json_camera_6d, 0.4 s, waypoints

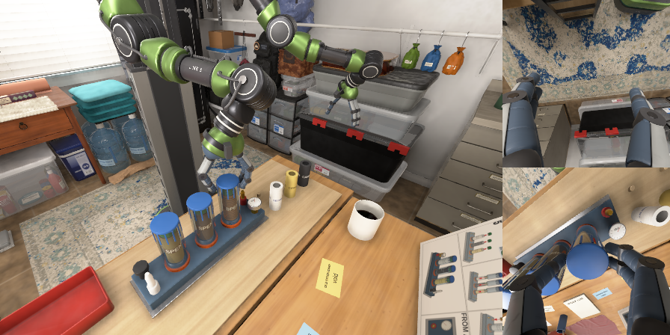R -59 40 563, 1 81 59, 94 -21 28, 54, tips 0 -36 145, 12 35 147, -12 35 147. L 392 -221 1002, 0 81 59, -55 -49 68, 126, tips 0 75 145, 12 -74 147, -12 -74 147. Base. Camera 1383, -1 -81 -59
{"right": {"position": [-0.059, 0.040, 0.563], "rotation": [-0.348, -0.547, 0.761, 0.937, -0.212, 0.276], "gripper": 0.054, "thumb": [0.000, -0.036, 0.145], "index": [0.012, 0.035, 0.147], "middle": [-0.012, 0.035, 0.147]}, "left": {"position": [0.392, -0.221, 1.002], "rotation": [-0.835, 0.327, -0.442, -0.550, -0.489, 0.677], "gripper": 0.126, "thumb": [0.000, 0.075, 0.145], "index": [0.012, -0.074, 0.147], "middle": [-0.012, -0.074, 0.147]}, "base": [0.000, 0.000, 0.000]}

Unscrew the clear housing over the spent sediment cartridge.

{"right": {"position": [-0.058, 0.041, 0.562], "rotation": [-0.560, -0.479, 0.676, 0.828, -0.338, 0.446], "gripper": 0.033, "thumb": [0.000, -0.012, 0.138], "index": [0.012, 0.016, 0.143], "middle": [-0.012, 0.015, 0.143]}, "left": {"position": [0.392, -0.221, 1.002], "rotation": [-0.835, 0.327, -0.442, -0.550, -0.489, 0.677], "gripper": 0.126, "thumb": [0.000, 0.075, 0.145], "index": [0.012, -0.074, 0.147], "middle": [-0.012, -0.074, 0.147]}, "base": [0.000, 0.000, 0.000]}
